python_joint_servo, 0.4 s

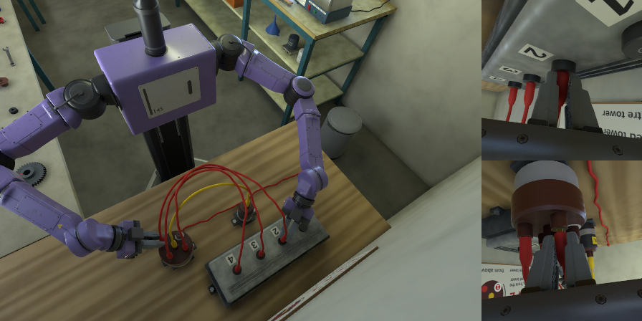R joints 63 80 105 112 104 58 105, 481 -239 145, 23 68 -70, -96 29 -4, 14. L joints 73 40 97 73 94 49 126, 666 120 113, 37 -62 -69, 87 50 2, 14. Torso joints 758. Base. Camera 775 -194 988, -42 33 -85, 53 85 7
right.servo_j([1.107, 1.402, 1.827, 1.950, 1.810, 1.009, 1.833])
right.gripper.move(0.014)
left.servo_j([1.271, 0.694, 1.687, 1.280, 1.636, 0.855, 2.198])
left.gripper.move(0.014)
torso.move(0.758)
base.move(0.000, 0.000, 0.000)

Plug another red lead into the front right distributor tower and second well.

right.servo_j([1.109, 1.356, 1.804, 1.887, 1.791, 1.067, 1.827])
right.gripper.move(0.000)
left.servo_j([1.297, 0.671, 1.670, 1.251, 1.632, 0.906, 2.193])
left.gripper.move(0.000)
torso.move(0.756)
base.move(0.000, 0.000, -0.001)
